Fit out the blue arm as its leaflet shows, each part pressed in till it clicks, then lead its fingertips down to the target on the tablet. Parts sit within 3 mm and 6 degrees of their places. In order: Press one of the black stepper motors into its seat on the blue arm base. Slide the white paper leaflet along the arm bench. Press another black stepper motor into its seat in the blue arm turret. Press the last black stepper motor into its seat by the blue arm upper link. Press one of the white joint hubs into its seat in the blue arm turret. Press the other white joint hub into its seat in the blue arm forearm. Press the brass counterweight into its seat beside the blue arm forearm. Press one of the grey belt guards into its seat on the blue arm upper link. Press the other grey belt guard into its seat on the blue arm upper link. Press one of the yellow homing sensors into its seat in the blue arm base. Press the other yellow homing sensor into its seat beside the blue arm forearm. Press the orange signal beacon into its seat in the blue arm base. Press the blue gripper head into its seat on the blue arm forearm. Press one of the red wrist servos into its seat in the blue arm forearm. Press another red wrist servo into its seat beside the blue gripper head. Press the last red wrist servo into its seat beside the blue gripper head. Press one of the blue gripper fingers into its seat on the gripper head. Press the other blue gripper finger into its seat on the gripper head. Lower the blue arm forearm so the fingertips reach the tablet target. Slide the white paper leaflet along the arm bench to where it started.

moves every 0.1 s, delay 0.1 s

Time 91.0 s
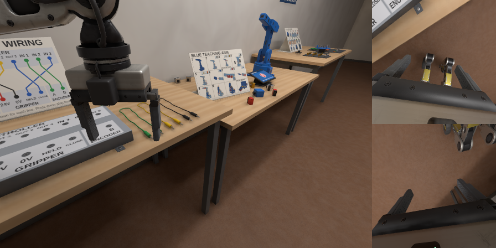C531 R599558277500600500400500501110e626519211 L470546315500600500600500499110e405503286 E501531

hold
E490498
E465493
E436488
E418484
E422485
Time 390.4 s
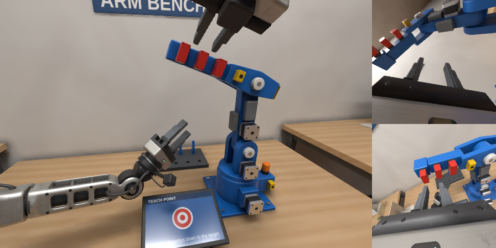C520 R511490335471548583593534512026e585488254 L502544366568450553518582554051e402561303 E520520

R518498491498502501500 L540515486469512494500
L541514483470513494500
L543513478470514494500
L543512475469514495500e522495515
R500500500 L544511471469514497500e524489517
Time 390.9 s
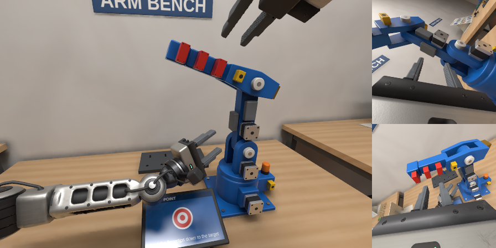C520 R520488330473550582593535509026e591488250 L524552358577473558536593497051e412564308 E520520

L544510467469514497500e526487517
L544509464469513498500
L544507462469512500500
L544505459469512502500
L544504456468511504500e540471515
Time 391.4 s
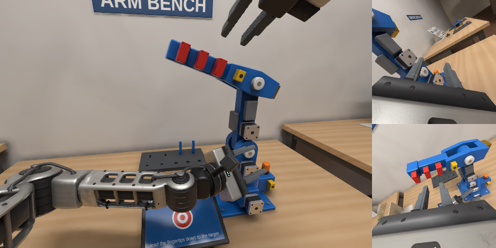C520 R520488330473550582593535509026e591488250 L548556340589499546532573439051e427558317 E520520

L543502456468508507500e544465513
L541502456470506510500e547460509
Re500500500 L537501458473503513500e548458504
L531500462477500516500
L525498468481498516500
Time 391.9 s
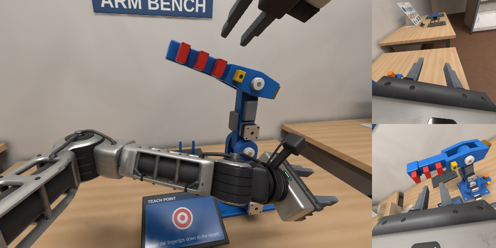C520 R520488330473550582593535509026e591488250 L568558319592528527516535408051e450540323 E520520

L518497475486496515500
L513496482491496513500
L509495488494496511500
L505496494497497507500
L502498498499498503500
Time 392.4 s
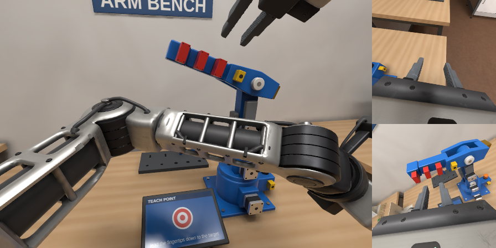C520 R520488330473550582593535509026e591488250 L580556305579558520516513402051e469525318 E520520

L500499500
hold
hold
B500500498
B500500491
B500500482
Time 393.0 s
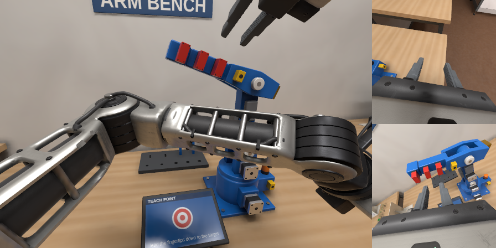C520 R520488330473550582593535509026e591488250 L580555304577561521518512402051e470523318 E520520

B500500472
R501500500 B500500462
B500500453
R501500500500501500500 L501500499 B500500445
B500500439
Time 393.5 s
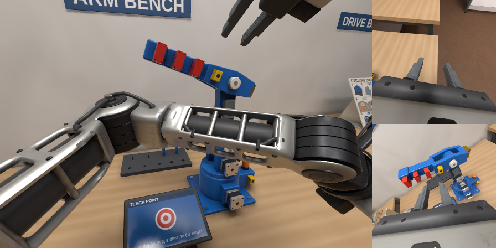C520 R520488330473550582593535509026e592488248 L580555304577561521518512402051e472523318 E520520

R501500499 B500500432
B500500427
L501500500500501500500 B500500423
B500500420
B500500418
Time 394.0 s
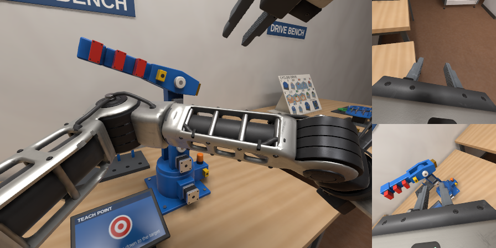C520 R520488330474550583593535508026e591488249 L581555304577561521517512402051e471523318 E520520

B500500417
B500500418
B500500420
B500500423
B500500427
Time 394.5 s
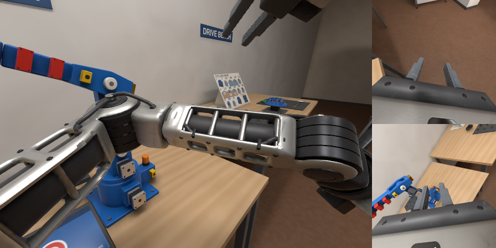C520 R520488330474550583593535508026e591488249 L581555304577561521517512402051e471523318 E520520

B500500433
B500500439
L499500500 B500500446
B500500454
R499500500 B500500463
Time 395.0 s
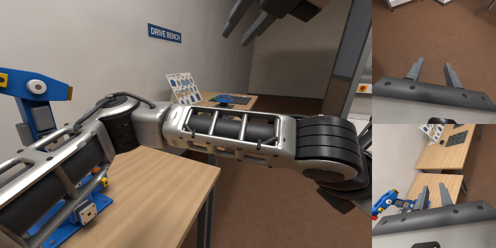C520 R520488330474550583593535508026e592488248 L581555304577561521517512402051e472523318 E520520

B500500472
R499500501 B500500482
R499500501 L499500501 B500500491
L499500501500499500500 B505500498
R499500500 B516500501
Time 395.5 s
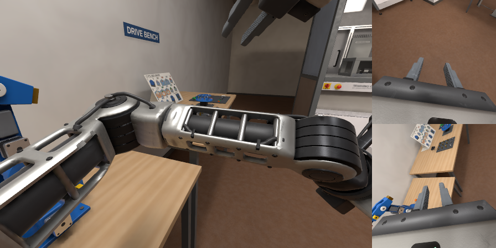C520 R520488330474550583593535508026e591488249 L580555304577561521517512402051e470523318 E520520

B530500501
B543500500
B553500500
B560500500
B563500500
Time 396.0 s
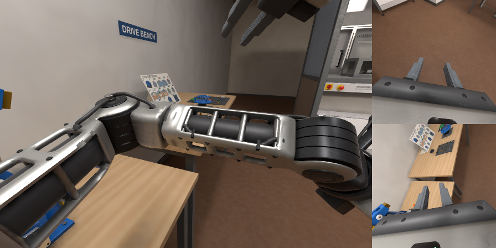C520 R520488330474550583593535508026e592488253 L580555305577561521518512402051e471523321 E520520

B563500500
B560500501
B554500501
B546500500
B534500500
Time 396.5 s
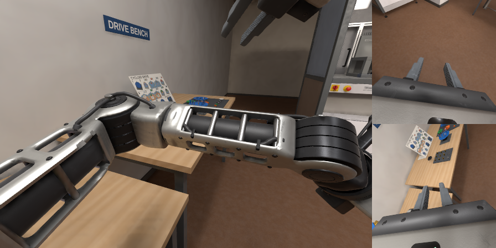C520 R520488330474550582593535508026e591488252 L580556304576561521518512402051e471523320 E520520

B521500500
hold
B501500504
B499500512
B500500521
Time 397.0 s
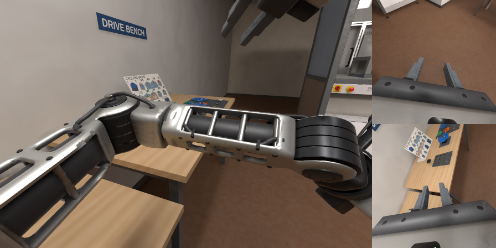C520 R520488330474550583593535508026e590488250 L580555305576561521518512402051e470523318 E520520

L499500501 B500500529
R499500500500499500500 B501500536
B501500544
L500500501 B500500551
B500500557
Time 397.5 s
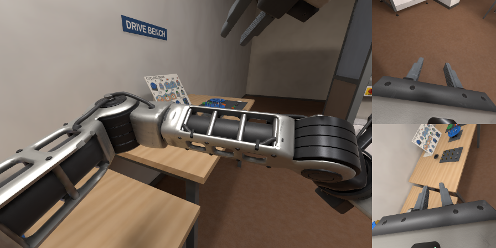C520 R520488330473550582593535509026e591488250 L580555305577561521518512402051e470523318 E520520

B500500562
B500500568
R499500500 B500500573
L499500500 B500500577
B500500579
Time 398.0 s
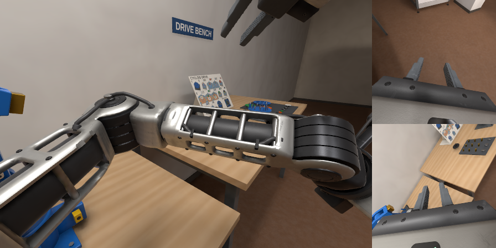C520 R520488330473550582593535509026e591488250 L580555305577561521518512402051e470523318 E520520

B500500582
B500500584
B500500584
B500500584
R500500500 B500500583
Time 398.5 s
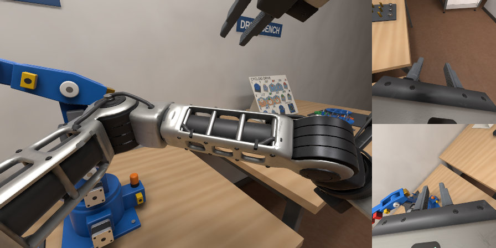C520 R519488330473550582593535509026e589488253 L580556305577561521518512402051e467523317 E520520

B500500582
B500500579
B500500576
B500500572
B500500568
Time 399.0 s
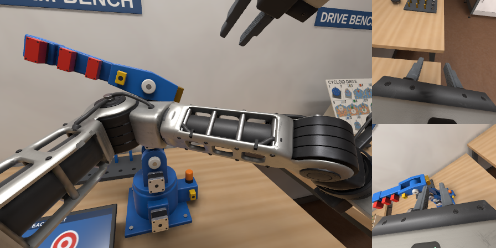C520 R519488331473550582593535509026e590488250 L580555305577561521518512402051e470523318 E520520

B500500562
B500500556
B500500549
R501500500 B500500542
L501500500 B500500535
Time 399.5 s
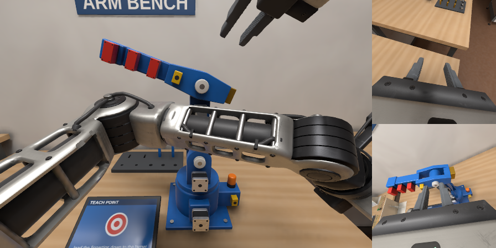C520 R519488331473550582593535509026e590488251 L580555305577561521517512402051e468523317 E520520

B500500528
L501500499 B500500520
B500500511
R501500499 B503500503
B513500500
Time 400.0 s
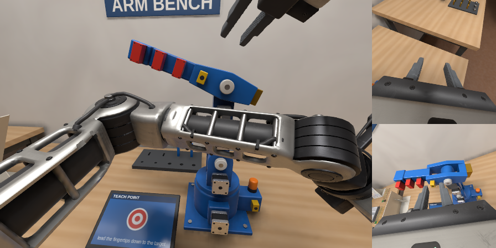C520 R520488331473550582593535509026e591488250 L580555305577561521518512402051e470523318 E520520

B525500500
R501501503 B531500500
B526500500
hold
hold
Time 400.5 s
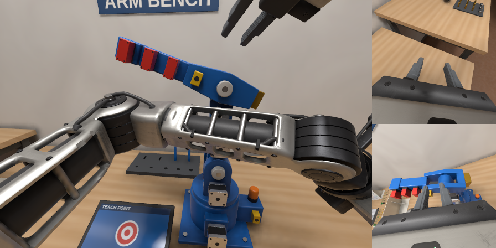C520 R520488331473550582593535508026e591488249 L580556305576561521518512402051e470523317 E520520

hold
hold
hold
hold
L491501503499498500500
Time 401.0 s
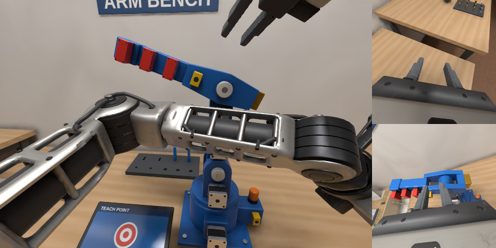C520 R520488330473550582593535509026e591488250 L580555305577561521518512402051e470523318 E520520

L480502506497496499500
L464502508493493499500
L451503508490490499500
L441503508488487499500e447505507
L436504508486483499497e444501502
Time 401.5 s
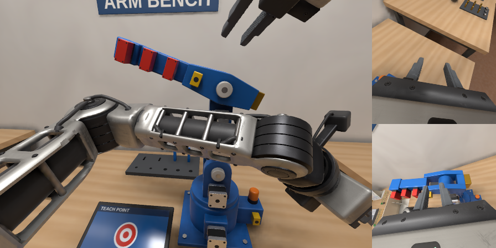C520 R520488330473550582593535509026e591488250 L566556307575562523527503404051e457525321 E520520

L434504510485480501500
L433505513484479502500
L433506517483478503500
L434507520483477504495
L436508524484476506500e450503481
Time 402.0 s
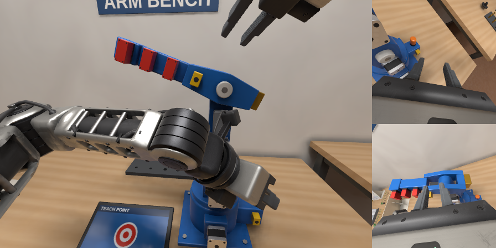C520 R520488330473550582593535509026e591488250 L531558314565569531559479422048e427528319 E520520

L438510528485476507497e455500478
L442511536486476508500
L447512543488476508497
L456513550491478509500
L465514556495480510497
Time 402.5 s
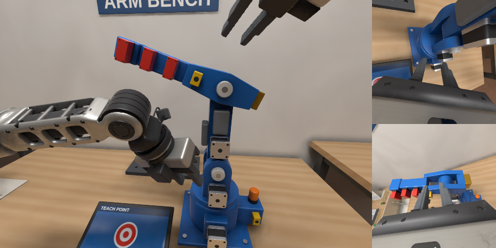C520 R520488330473550582593535509026e591488250 L500563330542584534588472461037e405530309 E520520

L476514562500483510500
L485515565504485510497e520498513
L495515566507488509500
L503514567510492508500
L510516566512495506500
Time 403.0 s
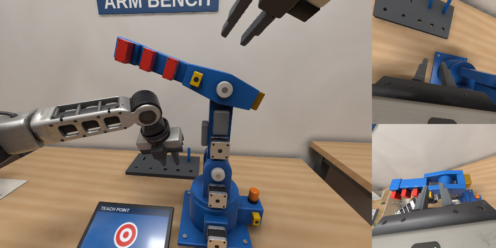C520 R520488330473550582593535509026e591488250 L488571362516589543599487490031e412531313 E520520

L515516565513497505500e538507516
L520517564514499504500e542509515
L522519561515500503500e544512513
L522523555513502502500e542514509
L521523548511504502500
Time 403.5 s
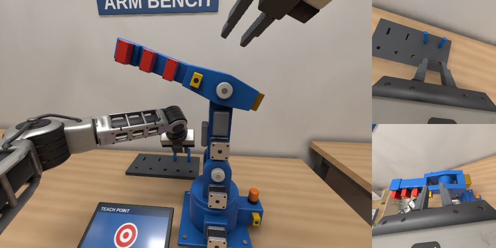C520 R520488330473550582593535509026e591488250 L495581396506578562600497494031e433536321 E520520

L515520534508503501500
L509517521505502500500
L505510510502502500500
hold
hold
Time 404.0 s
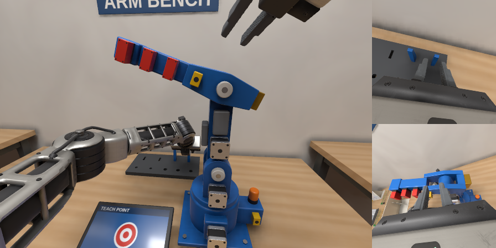C520 R520488330473550582593535509026e591488250 L501590412507571570599500490031e447542323 E520520

hold
L501506505501499500500
L501514510501498500500
L502523513
L502526516500499500500
